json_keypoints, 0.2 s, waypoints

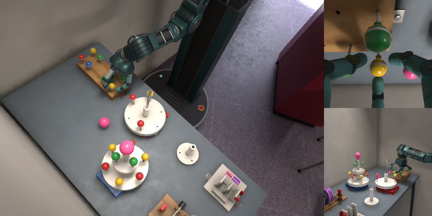R 512 -77 82, 49 -4 -87, 51 83 25, 37, tips 0 -27 153, 23 13 153, -23 13 152. Camera 872 328 913, -45 -20 -87, -64 75 15
{"arm": {"points": [453.4, -72.1, 187.0, 497.3, -100.1, 75.3, 526.0, -53.4, 89.2], "thumb": [0.0, -26.6, 152.6], "index": [22.9, 13.2, 152.8], "middle": [-23.1, 13.3, 152.3]}}

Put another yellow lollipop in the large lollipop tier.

{"arm": {"points": [453.0, -72.2, 188.0, 499.4, -96.0, 77.5, 523.1, -57.6, 88.9], "thumb": [0.0, -21.6, 152.6], "index": [17.9, 10.2, 152.8], "middle": [-19.1, 11.4, 152.3]}}
